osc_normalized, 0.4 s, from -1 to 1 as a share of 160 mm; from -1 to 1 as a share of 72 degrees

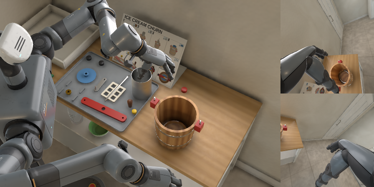R 502 -343 518, 0 0 -100, 100 0 0, 96, tips 17 -13 122, 29 106 123, 6 107 125, -18 107 121. L 533 69 572, 0 0 -100, -100 0 0, 96, tips 17 13 122, 29 -106 123, 6 -107 125, -18 -107 121. Base. Camera 439 -775 1572, 2 61 -79, 100 -7 -2

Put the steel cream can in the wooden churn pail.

[-0.002, -0.003, 0.000, 0.000, 0.000, 0.000, -1.00, 0.000, 0.000, 0.000, 0.000, 0.000, 0.000, 0.000, 0.000, 0.000, 0.000, 0.000, 0.000, 0.001, -0.004, -0.002, 0.000, 0.000, 0.000, -1.00, 0.000, 0.000, 0.000, 0.000, 0.000, 0.000, 0.000, 0.000, 0.000, 0.000, 0.000, 0.000, 0.223, 0.015, 0.108]
